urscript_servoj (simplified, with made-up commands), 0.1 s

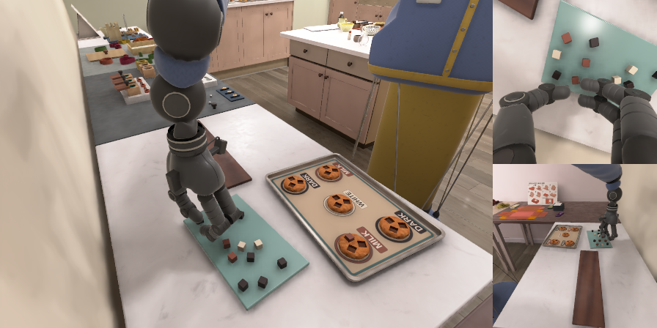R joints 99 21 -116 68 -72 16 44, 954 -169 818, 0 1 -100, -6 100 1, 13, tips 0 -19 159, 15 17 161, -15 16 160. Torso joints 619. Camera 1164 145 1219, -60 -55 -58, -66 75 -5
servoj([1.7297, 0.3640, -2.0187, 1.1886, -1.2514, 0.2787, 0.7754])
rq_move(234)
set_thumb([0.000, -0.019, 0.159])
set_index([0.015, 0.017, 0.161])
set_middle([-0.015, 0.016, 0.160])
set_torso([0.619])

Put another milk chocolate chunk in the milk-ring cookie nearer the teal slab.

servoj([1.7267, 0.3656, -2.0193, 1.1888, -1.2491, 0.2766, 0.7748])
rq_move(235)
set_thumb([0.000, -0.018, 0.159])
